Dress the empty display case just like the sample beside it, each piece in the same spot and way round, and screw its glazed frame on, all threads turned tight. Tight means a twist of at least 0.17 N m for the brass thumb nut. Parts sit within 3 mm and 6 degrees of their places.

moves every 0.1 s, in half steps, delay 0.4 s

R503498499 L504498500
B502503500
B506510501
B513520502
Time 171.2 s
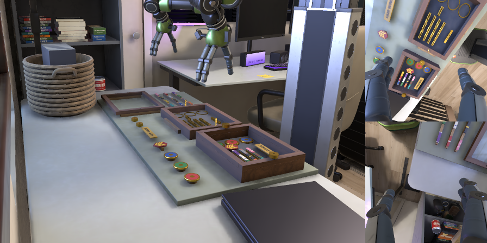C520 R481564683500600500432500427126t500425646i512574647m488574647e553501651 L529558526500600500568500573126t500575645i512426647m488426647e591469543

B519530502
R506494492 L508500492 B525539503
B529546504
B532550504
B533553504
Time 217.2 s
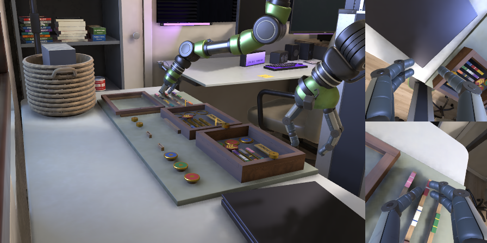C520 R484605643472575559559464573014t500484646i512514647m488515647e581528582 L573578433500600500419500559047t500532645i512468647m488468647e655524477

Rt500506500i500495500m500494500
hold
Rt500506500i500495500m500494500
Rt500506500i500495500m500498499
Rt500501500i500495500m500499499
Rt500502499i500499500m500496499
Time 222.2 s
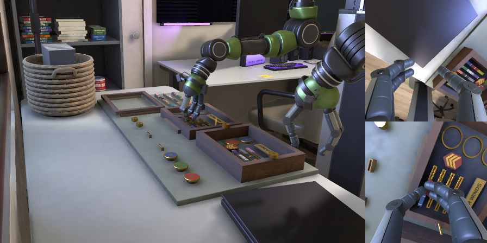C520 R509598539485598516563497578000t500491645i512505646m488511648e608530575 L574578433500600500419500559047t500532645i512468647m488468647e655524477

hold
hold
hold
hold
hold
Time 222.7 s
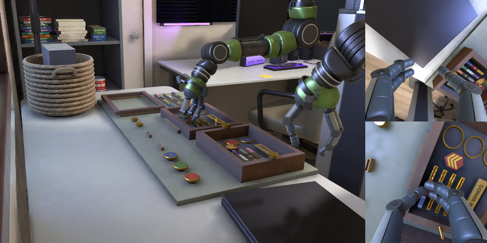C520 R508600538484597518562496578000t500491645i512505646m488511648e607530575 L574578433500600500419500559047t500532645i512468647m488468647e655524477

hold
R504498502t500502500m500496499
Rt500499500m500499500
R506498502t500499500i500502500m500502500
Rt500497499i500503500m500503499
R503498503t500496499i500505500m500504499
Rt500495500i500506501m500504500
Ri500506501m500502500
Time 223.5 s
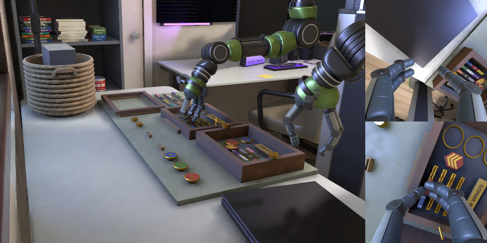C520 R509600538484597518562496578002t500490646i512505646m488512648e607530575 L574578433500600500419500559047t500532645i512468647m488468647e655524477

R502498501
Rm500499499
Ri500502500
Rt500498500
hold
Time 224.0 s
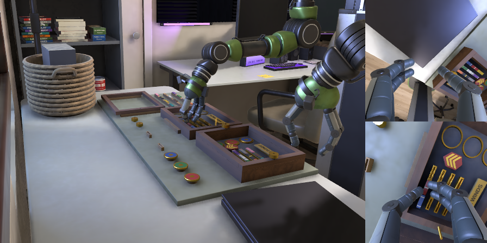C520 R509600539484597518562496578011t500486645i512512646m488516647e608530575 L574578433500600500419500559047t500532645i512468647m488468647e655524477

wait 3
Rt500498501
hold
hold
R501486503
R500472506502500501500
R495454522510498502500t500499500
R489446541517498505500t500501500
R480452574522496505500
R470466602524496506500
R464482624524498506500
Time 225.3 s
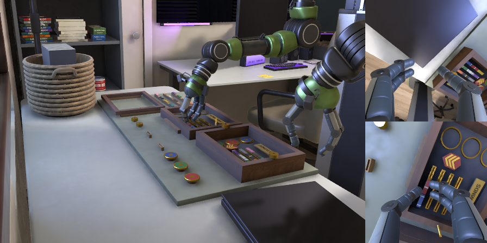C520 R509598539484597518562496578014t500483646i512515646m488514646e608530575 L574578433500600500419500559047t500532645i512468647m488468647e655524477

R462492632522498505500
R462496634522498505500
R462498634522496505500
R462498634522496505500
R461500635522498505500
